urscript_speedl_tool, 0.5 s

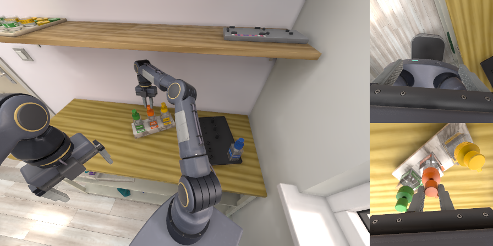R -218 532 630, -3 98 -18, 98 0 -17, 26. L -257 361 137, 0 100 0, 59 0 81, 110. Base. Head -54 47. Camera 730, 0 74 68, 100 0 0

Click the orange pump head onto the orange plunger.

speedl(in_tool([0.002, 0.001, 0.016, 0.00, 0.00, 0.00]), a=5) # right
rq_move(218) # right
speedl(in_tool([0.000, -0.001, 0.000, 0.00, 0.00, 0.00]), a=5) # left
rq_move(0) # left
set_base([0.000, 0.000, 0.000])
set_head([0.00, 0.00])
